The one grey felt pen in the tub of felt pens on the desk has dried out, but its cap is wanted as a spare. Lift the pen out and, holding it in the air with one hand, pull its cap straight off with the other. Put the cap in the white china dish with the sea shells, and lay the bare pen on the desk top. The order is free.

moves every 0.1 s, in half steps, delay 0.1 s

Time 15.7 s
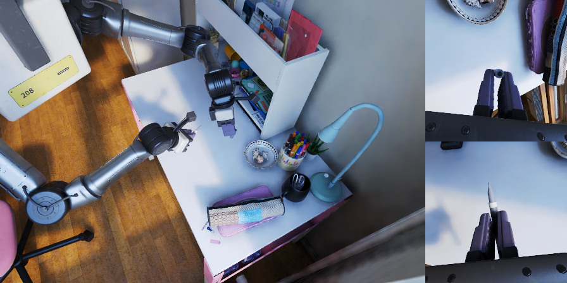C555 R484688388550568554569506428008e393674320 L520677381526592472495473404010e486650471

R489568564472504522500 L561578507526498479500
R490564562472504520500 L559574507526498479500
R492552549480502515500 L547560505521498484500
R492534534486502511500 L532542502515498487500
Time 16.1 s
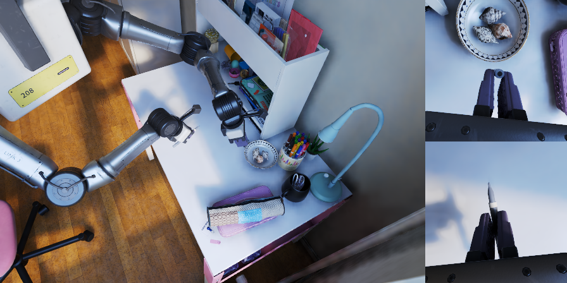C555 R482702401540584537567501426008e401673332 L533693382540591491493493400010e486653464

R495518515 L515522501
L506508501
L502500501500500500500
R500500500
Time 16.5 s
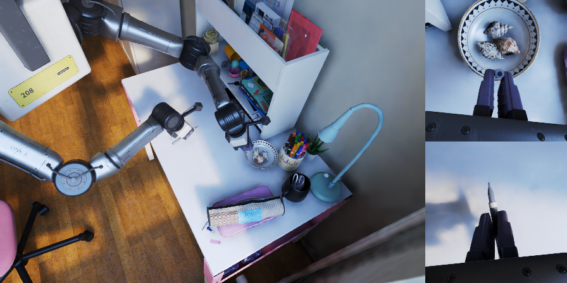C555 R481707406536588531566500425008e403673337 L537699383545589497494500400010e486655460

R500502500 L499502497
R500510500 L499510497
R500520500 L500518500
R500524500499500502500 L500524500
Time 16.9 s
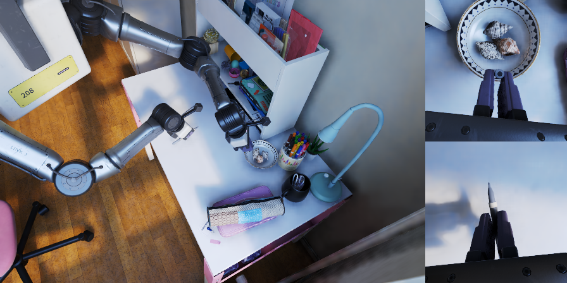C555 R481709406536588532566500425008e403673337 L537700383545589497494500400010e485655460

R500524500 L500524500
R500524500 L500524500
R500522500 L502520501
R500514500 L500514500
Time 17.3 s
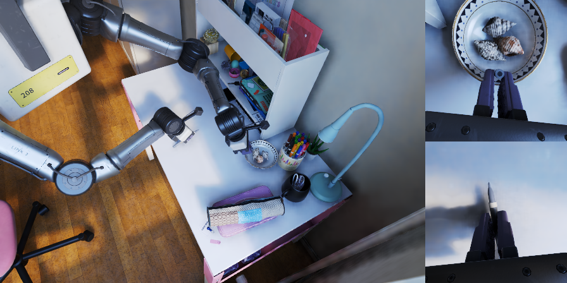C555 R481714406535588531566500425008e402675339 L537705383545589497494500400010e485657459

hold
hold
hold
R500500500500500500512 L500500500500502500510
hold
